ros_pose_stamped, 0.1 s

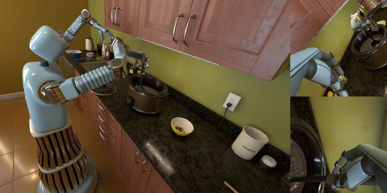R 631 -113 321, -11 -70 -71, 99 -12 -3, 12, tips 16 74 126, 25 105 127, 7 99 126, -11 96 122, -28 100 106. L 529 311 419, 0 0 -100, -71 71 0, 46, tips 16 -58 127, 25 -120 127, 6 -121 127, -11 -121 123, -27 -124 106. Camera 25 -849 652, 58 63 -52, 78 -61 13
right_pose: {position: {x: 0.6309, y: -0.1129, z: 0.3211}, orientation: {x: 0.689, y: 0.617, z: -0.296, w: 0.241}}
right_gripper: {position: 0.0116}
right_thumb: {thumb_x: 0.0163, thumb_y: 0.0740, thumb_z: 0.1259}
right_index: {index_x: 0.0253, index_y: 0.1052, index_z: 0.1267}
right_middle: {middle_x: 0.0070, middle_y: 0.0991, middle_z: 0.1259}
right_ring: {ring_x: -0.0114, ring_y: 0.0958, ring_z: 0.1222}
right_little: {little_x: -0.0275, little_y: 0.0998, little_z: 0.1061}
left_pose: {position: {x: 0.5290, y: 0.3113, z: 0.4191}, orientation: {x: 0.383, y: -0.924, z: -0.001, w: 0.001}}
left_gripper: {position: 0.0456}
left_thumb: {thumb_x: 0.0164, thumb_y: -0.0582, thumb_z: 0.1274}
left_index: {index_x: 0.0245, index_y: -0.1200, index_z: 0.1273}
left_middle: {middle_x: 0.0060, middle_y: -0.1206, middle_z: 0.1271}
left_ring: {ring_x: -0.0113, ring_y: -0.1211, ring_z: 0.1226}
left_little: {little_x: -0.0274, little_y: -0.1238, little_z: 0.1064}

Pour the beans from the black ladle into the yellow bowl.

right_pose: {position: {x: 0.6324, y: -0.1053, z: 0.3216}, orientation: {x: 0.692, y: 0.626, z: -0.279, w: 0.227}}
right_gripper: {position: 0.0000}
right_thumb: {thumb_x: 0.0193, thumb_y: 0.0866, thumb_z: 0.1216}
right_index: {index_x: 0.0230, index_y: 0.0896, index_z: 0.1221}
right_middle: {middle_x: 0.0070, middle_y: 0.0979, middle_z: 0.1252}
right_ring: {ring_x: -0.0115, ring_y: 0.0957, ring_z: 0.1223}
right_little: {little_x: -0.0276, little_y: 0.0997, little_z: 0.1062}
left_pose: {position: {x: 0.5295, y: 0.3114, z: 0.4190}, orientation: {x: 0.383, y: -0.924, z: -0.001, w: 0.001}}
left_thumb: {thumb_x: 0.0165, thumb_y: -0.0580, thumb_z: 0.1272}
left_index: {index_x: 0.0245, index_y: -0.1201, index_z: 0.1273}
left_middle: {middle_x: 0.0060, middle_y: -0.1208, middle_z: 0.1271}
left_ring: {ring_x: -0.0113, ring_y: -0.1213, ring_z: 0.1227}
left_little: {little_x: -0.0273, little_y: -0.1240, little_z: 0.1063}
